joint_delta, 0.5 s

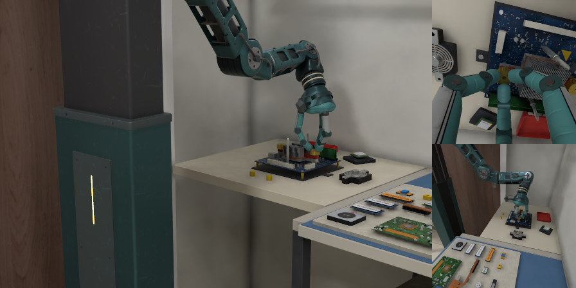R joints 0 31 63 -38 -107 -74, 523 -64 75, 1 0 -100, 38 92 1, 13, tips 0 -15 152, 13 8 152, -13 7 153. Torso joints 768. Base. Camera -990 -1037 496, 73 64 -23, 66 -75 -1

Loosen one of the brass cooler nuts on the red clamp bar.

R504388667529768071501t500499500i500500500m500500500
